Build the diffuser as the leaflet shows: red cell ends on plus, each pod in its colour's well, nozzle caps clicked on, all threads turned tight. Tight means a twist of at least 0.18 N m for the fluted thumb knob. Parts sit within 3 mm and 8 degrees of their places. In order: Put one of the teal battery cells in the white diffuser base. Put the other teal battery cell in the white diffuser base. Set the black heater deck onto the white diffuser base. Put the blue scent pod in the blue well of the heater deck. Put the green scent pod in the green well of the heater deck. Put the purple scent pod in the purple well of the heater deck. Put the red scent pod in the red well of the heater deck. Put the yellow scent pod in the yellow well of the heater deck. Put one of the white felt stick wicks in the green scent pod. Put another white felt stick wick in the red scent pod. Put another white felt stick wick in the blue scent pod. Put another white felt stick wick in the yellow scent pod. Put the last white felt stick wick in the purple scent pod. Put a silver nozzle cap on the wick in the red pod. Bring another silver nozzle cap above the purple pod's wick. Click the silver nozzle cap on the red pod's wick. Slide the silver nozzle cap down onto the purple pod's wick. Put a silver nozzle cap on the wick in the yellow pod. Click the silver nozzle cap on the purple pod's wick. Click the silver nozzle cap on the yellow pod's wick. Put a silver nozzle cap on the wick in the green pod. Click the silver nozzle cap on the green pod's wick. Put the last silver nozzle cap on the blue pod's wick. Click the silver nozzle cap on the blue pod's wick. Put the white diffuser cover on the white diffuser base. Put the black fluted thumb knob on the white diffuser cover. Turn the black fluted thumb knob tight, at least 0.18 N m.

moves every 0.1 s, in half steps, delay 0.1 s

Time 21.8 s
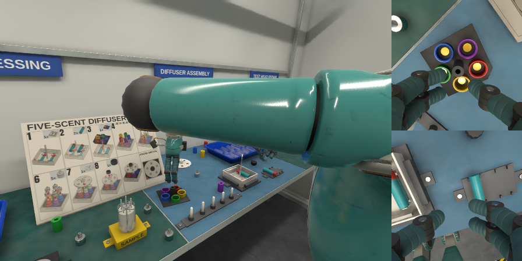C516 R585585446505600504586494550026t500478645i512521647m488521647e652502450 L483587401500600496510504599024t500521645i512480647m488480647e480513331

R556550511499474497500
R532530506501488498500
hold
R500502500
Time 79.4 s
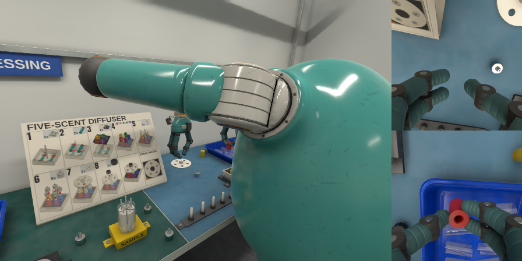C516 R547582478494600503417493556012t500484645i512513646m488515646e620500488 L488574425500600501568499573016t500517645i512484646m488484647e444504365

R519508465500420500500
R520508463500446500500
R513508478498472499500i500494498
R504504493
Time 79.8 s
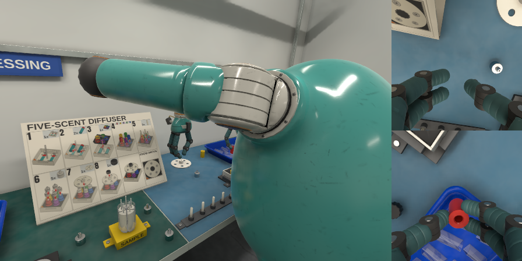C516 R551583471493600500401493515012t500484645i512513646m488515646e623501487 L488574425500600501568499573016t500517645i512484646m488484647e444504365

hold
hold
B499500500
B490500500
R500498500 B475501500
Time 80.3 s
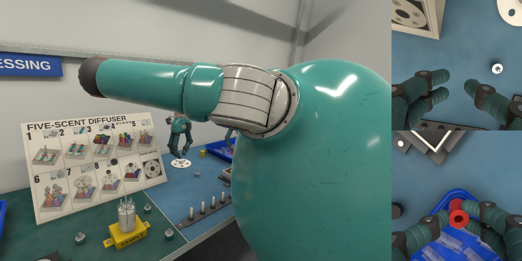C516 R551584471493600500401493515012t500485645i512513646m488515646e624501486 L488575425500600501568499573016t500517645i512484646m488484647e445504364

R503496495502500501500 B462502500
B455502500
B458502500
B470502500
